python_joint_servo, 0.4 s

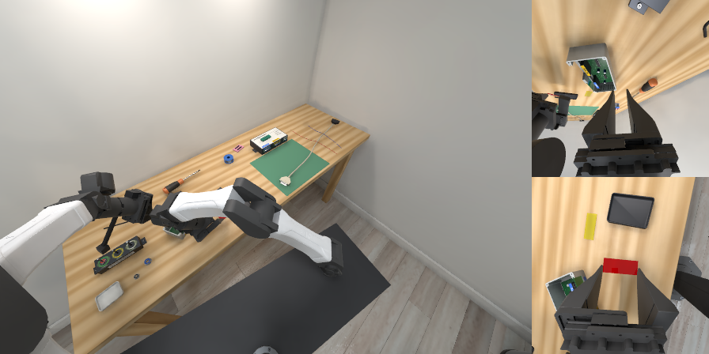R joints 49 52 63 69 116 -51, 423 -40 66, 30 -33 -89, -94 -23 -23, 59. L joints 11 23 95 33 70 -33, 501 180 117, 40 -43 -81, 76 65 2, 20. Camera 22 -38 703, 57 -32 -76, -49 -87 0
right.servo_j([0.862, 0.906, 1.097, 1.202, 2.031, -0.887])
right.gripper.move(0.059)
left.servo_j([0.186, 0.395, 1.650, 0.574, 1.216, -0.582])
left.gripper.move(0.020)

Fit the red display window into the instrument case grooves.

right.servo_j([0.862, 0.824, 1.125, 1.092, 1.981, -0.730])
right.gripper.move(0.055)
